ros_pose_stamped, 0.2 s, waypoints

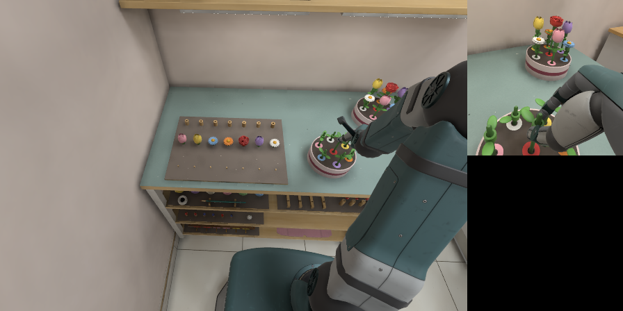R 581 -136 151, 39 31 -87, 62 -79 0, 4, tips 16 33 124, 16 59 126, 7 43 72. Camera 11 183 790, 56 8 -82, 14 -99 0
pose: {position: {x: 0.5808, y: -0.1355, z: 0.1510}, orientation: {x: -0.913, y: -0.317, z: -0.245, w: 0.084}}
gripper: {position: 0.0037}
thumb: {thumb_x: 0.0155, thumb_y: 0.0326, thumb_z: 0.1244}
index: {index_x: 0.0157, index_y: 0.0592, index_z: 0.1256}
middle: {middle_x: 0.0066, middle_y: 0.0435, middle_z: 0.0721}

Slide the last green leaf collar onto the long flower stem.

pose: {position: {x: 0.5810, y: -0.1355, z: 0.1507}, orientation: {x: -0.912, y: -0.317, z: -0.245, w: 0.084}}
gripper: {position: 0.0018}
thumb: {thumb_x: 0.0155, thumb_y: 0.0336, thumb_z: 0.1244}
index: {index_x: 0.0158, index_y: 0.0578, index_z: 0.1253}
middle: {middle_x: 0.0066, middle_y: 0.0434, middle_z: 0.0719}
